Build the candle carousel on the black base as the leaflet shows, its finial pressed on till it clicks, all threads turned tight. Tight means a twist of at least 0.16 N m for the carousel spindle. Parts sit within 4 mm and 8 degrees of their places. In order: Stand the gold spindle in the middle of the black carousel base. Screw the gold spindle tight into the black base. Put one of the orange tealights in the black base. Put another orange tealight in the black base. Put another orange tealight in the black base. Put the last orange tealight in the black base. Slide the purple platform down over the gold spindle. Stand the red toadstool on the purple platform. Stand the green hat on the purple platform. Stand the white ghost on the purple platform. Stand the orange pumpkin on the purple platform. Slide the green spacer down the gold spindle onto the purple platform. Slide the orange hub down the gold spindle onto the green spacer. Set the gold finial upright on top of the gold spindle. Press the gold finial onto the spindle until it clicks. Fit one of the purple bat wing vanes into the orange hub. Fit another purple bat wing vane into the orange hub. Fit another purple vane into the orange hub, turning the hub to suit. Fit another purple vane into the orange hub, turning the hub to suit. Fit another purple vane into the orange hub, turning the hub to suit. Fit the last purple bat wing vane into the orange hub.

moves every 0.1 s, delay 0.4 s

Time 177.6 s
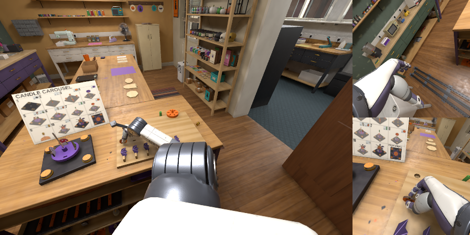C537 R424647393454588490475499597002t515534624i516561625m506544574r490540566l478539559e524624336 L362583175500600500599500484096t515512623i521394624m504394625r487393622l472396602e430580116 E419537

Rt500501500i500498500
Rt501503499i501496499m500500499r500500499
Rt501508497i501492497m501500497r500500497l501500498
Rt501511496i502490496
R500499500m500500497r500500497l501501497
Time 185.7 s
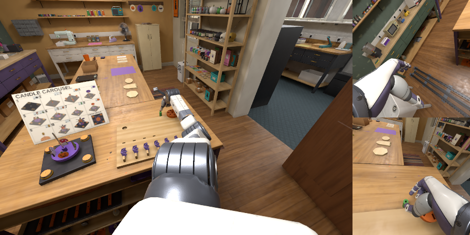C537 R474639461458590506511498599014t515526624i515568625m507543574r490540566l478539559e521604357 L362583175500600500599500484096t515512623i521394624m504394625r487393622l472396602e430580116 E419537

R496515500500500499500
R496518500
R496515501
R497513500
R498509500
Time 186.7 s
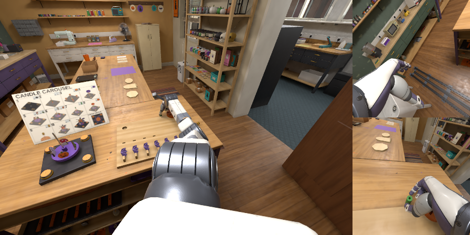C537 R472647461459591506511498599014t515526624i515568625m507543574r490540566l478539559e518605356 L362583175500600500599500484096t515512623i521394624m504394625r487393622l472396602e430580116 E419537

Rt500503500i500496500
hold
Rt500503500i500496500
Rt500503500i500495500
hold
Rt499503500i500495500
Ri500495500
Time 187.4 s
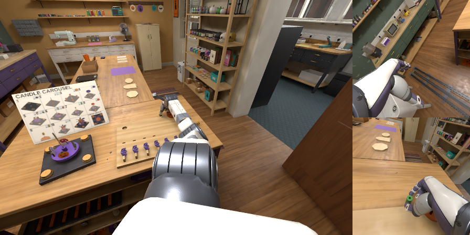C537 R472647461459591506511498599010t515528624i516564625m507543574r490540566l478539559e518606356 L362583175500600500599500484096t515512623i521394624m504394625r487393622l472396602e430580116 E419537

Rt500499500i500498499
Rt501504499i501495498m500500499r500500499
Rt501509498i501492497m500500497r500500497l501500497
Rt501512497i501491497
Rm500500497r500500497
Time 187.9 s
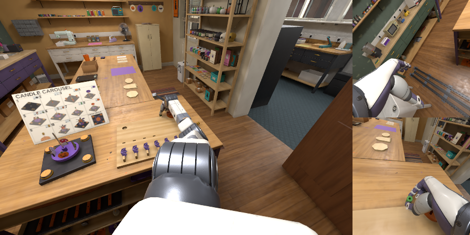C537 R472647461459591506511498599006t515530624i515560626m507543574r490540566l478539559e518606356 L362583175500600500599500484096t515512623i521394624m504394625r487393622l472396602e430580116 E419537

R500497500i502490497m500500497r500500497l501500498
R500494500m500500497l501500498
R500489500t502510497m500500497r500500497l500500498
R500486500m500500497r500500497l500500498
R500487500
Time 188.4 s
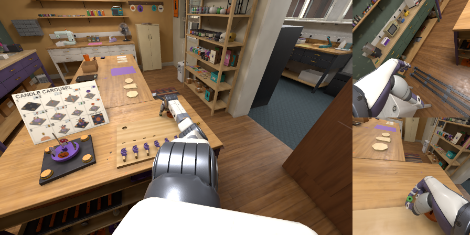C537 R472647461459591506511498599004t515532624i516559625m507543571r490540563l479539556e518605356 L362583175500600500599500484096t515512623i521394624m504394625r487393622l472396602e430580116 E419537

Rm500500497r500501498l500501498
hold
Rm500500497r500501498
hold
R498498499m500501498r499501499l500501499
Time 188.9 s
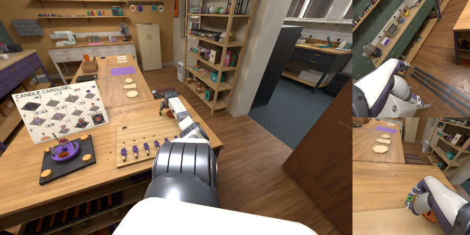C537 R472642461459591506511498599004t515532624i516559625m507544567r490540559l479539553e519604357 L362583175500600500599500484096t515512623i521394624m504394625r487393622l472396602e430580116 E419537

R490493493e504500499
R481488485e504504497
R470482476r500502499l500501499
R462478469499499500500
R456474465
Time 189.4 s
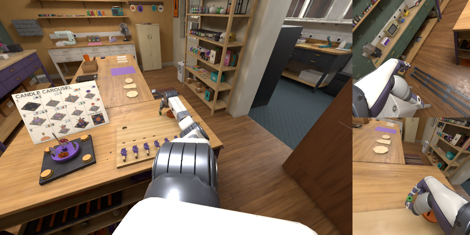C537 R470641460459591506511498599004t515532624i516559625m507545563r490541557l478541551e519604356 L362583175500600500599500484096t515512623i521394624m504394625r487393622l472396602e430580116 E419537

R454473464
R453473463
R452473463
R452474463499499500500e483496506
R453475463e481493508
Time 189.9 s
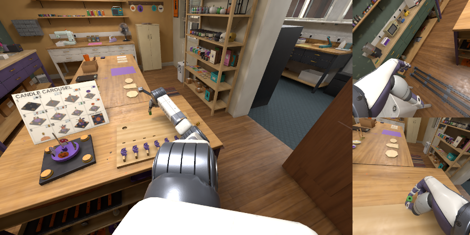C537 R451629445459591506511498599005t515532624i516559625m507545563r490543556l478542551e518608354 L362583175500600500599500484096t515512623i521394624m504394625r487393622l472396602e430580116 E419537

R452476462499498500500
R452477462
R451479462t503510497
R452480462500499500500
R451482461
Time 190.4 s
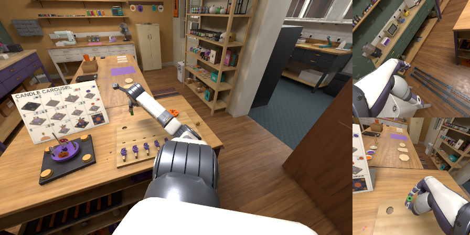C537 R427616426459591505510499599005t515532624i516559625m507545563r490543556l478542551e508607356 L362583175500600500599500484096t515512623i521394624m504394625r487393622l472396602e430580116 E419537

R450483461499498500500
R450484461
R450485461
R449486460500499500500
R450487460
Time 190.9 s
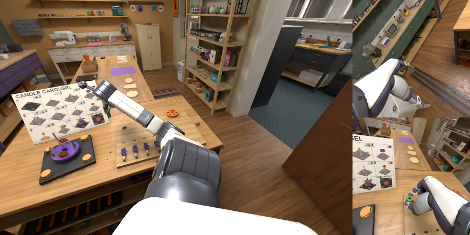C537 R402606406459591504508499600004t517532624i516559625m507545563r490543556l478542551e489604357 L362583175500600500599500484096t515512623i521394624m504394625r487393622l472396602e430580116 E419537

R450488460500499500500
R450489460
R453492463e459486478
R459497467
R472503477
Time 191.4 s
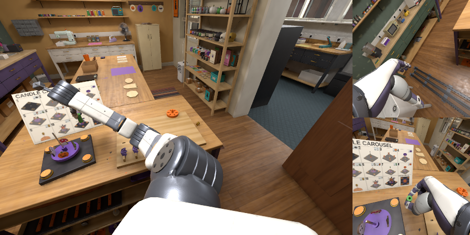C537 R376599386459591503507500600004t517532624i516559625m507545563r490543556l478542551e464600349 L362583175500600500599500484096t515512623i521394624m504394625r487393622l472396602e430580116 E419537

R483508486t500510497
R492507495
R496505498
R499502499
hold
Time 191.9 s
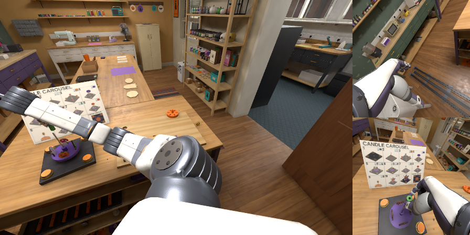C537 R358599372459591503506499600004t517532624i516559625m507545563r490543556l478542551e449596340 L362583175500600500599500484096t515512623i521394624m504394625r487393622l472396602e430580117 E419537

hold
hold
R500501500502500499500
R500502499504500498500
R500503499
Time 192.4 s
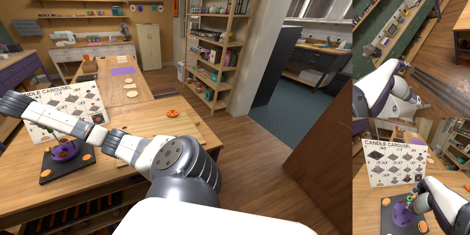C537 R357600371459591503506500600004t516532624i516559625m507545563r490543556l478542551e449596339 L362583175500600500599500484096t515512623i521394624m504394625r487393622l472396602e430580116 E419537

R500504499
R500504500
R500505500
R500505500
R500506500
hold
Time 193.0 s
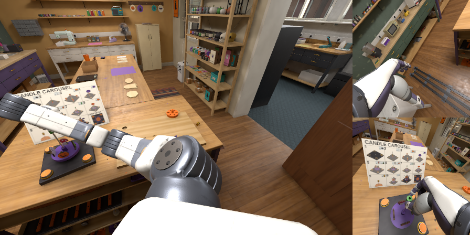C537 R357601371461592506506496600004t516532624i516559625m507545563r490543556l478542551e449597339 L362583175500600500599500484096t515512623i521394624m504394625r487393622l472396602e430580116 E419537

hold
hold
R500507500
R500513500501500499500
R500520500
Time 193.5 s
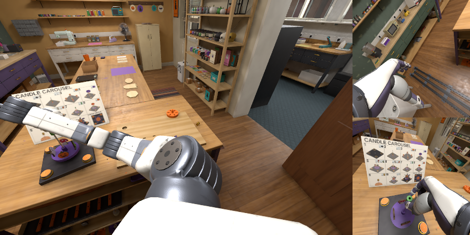C537 R357604371461592506506496600004t516532624i516559625m507545563r490543556l478542551e449598338 L362583175500600500599500484096t515512623i521394624m504394625r487393622l472396602e430580116 E419537

R500523500
R500527500
R500528500
R500528500
R500525500
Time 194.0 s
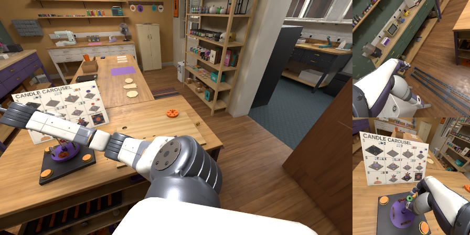C537 R357611371462592507506495600004t516532624i516559625m507545563r490543556l478542551e451601337 L362583175500600500599500484096t515512623i521394624m504394625r487393622l472396602e430580116 E419537

R500521500
R500516499e505504501
R500511499
R501507500
R500504500
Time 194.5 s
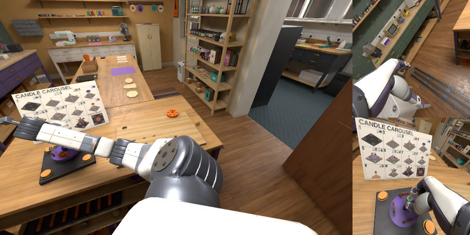C537 R357624371462592507506495600004t516532624i516559625m507545563r490543556l478542551e454606336 L362583175500600500599500484096t515512623i521394624m504394625r487393622l472396602e430580116 E419537

hold
R500501500
hold
hold
Rt501505499i501494498
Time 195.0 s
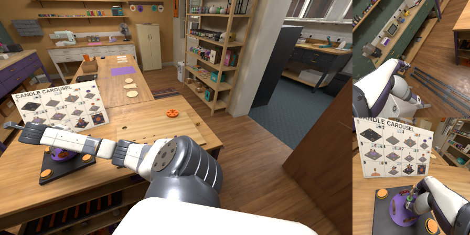C537 R357627371461592507506495600004t516532624i516559625m507545563r490543556l478542551e455607336 L362583175500600500599500484096t515512623i521394624m504394625r487393622l472396602e430580116 E419537

Rt499500500i500499500
Rt500498500i500502500
Rt500496500i500504500
Rt500494500i499509500m500500502r500499502l500499501
Rt499494500i499508500m500497504r500497503l501497503
Rt499498501i499505500m500499509r500498506l500498504
Rm500499507r500499504l501499506
R501494500m499501506
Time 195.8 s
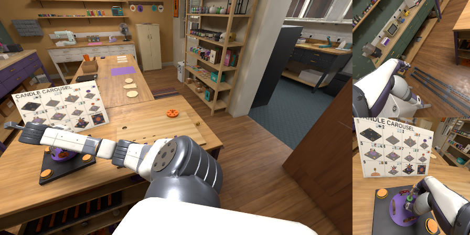C537 R357627371462592507506495600009t516529624i516562626m507545563r490543556l478542551e455607336 L362583175500600500599500484096t515512623i521394624m504394625r487393622l472396602e430580116 E419537

R503483500r500500502l501500504
R512477502r500500502l500500502
R526479506m500500502r500500502
R541487515r500500502l500499501
R552493525r500500502
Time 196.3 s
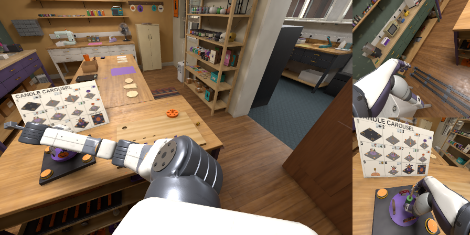C537 R358626371462592507506495600015t515526625i515569626m506543572r490541562l479540557e455606336 L362583175500600500599500484096t515512623i521394624m504394625r487393622l472396602e430580116 E419537

R558497533r500500502e553505529
R558498538499500500500e556500528
R556498541e556496525
R555498542e555494521
R555498542500501501500e554492517
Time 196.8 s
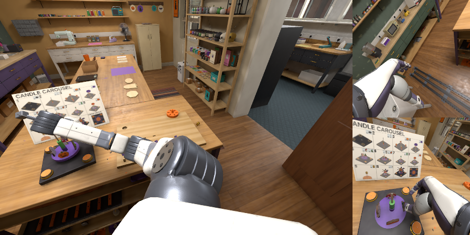C537 R376618378461592507506495600015t515526625i515569626m506543574r490540565l478539560e472609347 L362583175500600500599500484096t515512623i521394624m504394625r487393622l472396602e430580116 E419537

R554498542
R554499542
R554500542499501500500
R555502543
R555506542499501501500
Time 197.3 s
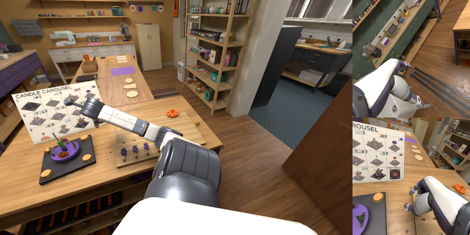C537 R405617399460591507507496600015t515526625i515569626m506543574r490540566l478539560e501606357 L362583175500600500599500484096t515512623i521394624m504394625r487393622l472396602e430580116 E419537

R555509541
R556512540500502500500
R557513539500502500500
R557515537e523502491
R556515536e521500493
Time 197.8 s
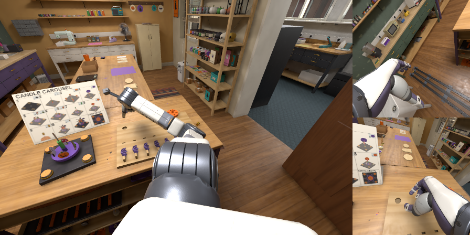C537 R432619420459591505508498600015t515526625i515569626m506543574r490540566l478539560e520606355 L362583175500600500599500484096t515512623i521394624m504394625r487393622l472396602e430580116 E419537

R557515537500501501500e517498495
R557515538e512496498
R556515538e509492502
R553515537
R548513533
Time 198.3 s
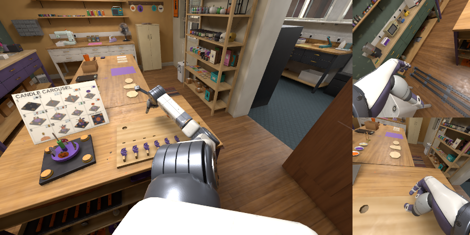C537 R461625440459591506509498600015t515526625i515569626m506543574r490540566l478539560e531607351 L362583175500600500599500484096t515512623i521394624m504394625r487393622l472396602e430580116 E419537

R542511528
R532508522
R520505514
R509503506
hold
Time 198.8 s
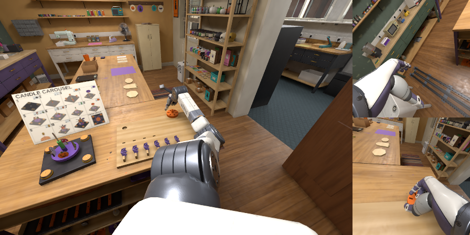C537 R488633458458590505510499600015t515526625i515569626m506543574r490540566l478539560e533602354 L362583175500600500599500484096t515512623i521394624m504394625r487393622l472396602e430580116 E419537

R500500500500501500500
hold
hold
R498507500
R496514501
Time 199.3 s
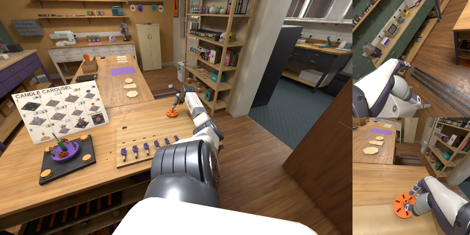C537 R496635463458591506510498599015t515526625i515569626m506543574r490540566l478539560e532600355 L362583175500600500599500484096t515512623i521394624m504394625r487393622l472396602e430580116 E419537

R496518501500501499500
R496515501
R498513500
R499509500
R499505500
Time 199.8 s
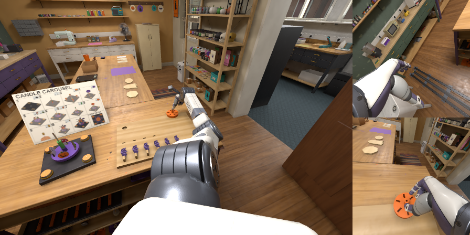C537 R495638463458591506511498599015t515526625i515569626m506543574r490540566l478539560e531601355 L362583175500600500599500484096t515512623i521394624m504394625r487393622l472396602e430580116 E419537

hold
hold
hold
Rt500507500i500494500
hold
